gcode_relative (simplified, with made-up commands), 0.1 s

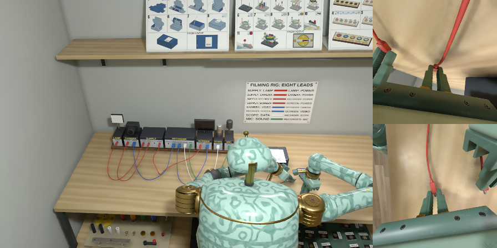R 425 -299 28, -9 16 -98, 93 36 -2, 11. L 527 -251 28, 24 -68 -69, 89 44 -13, 11. Base. Camera -771 70 1262, 81 15 -57, 15 -99 -4

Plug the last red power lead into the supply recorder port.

T1 G91 G1 X6.5 Y10.4 Z21.7 A0.7 B-1.6 C2.4 S0.0
T2 G91 G1 X4.1 Y12.0 Z22.4 A-1.8 B-1.6 C2.8 S0.0
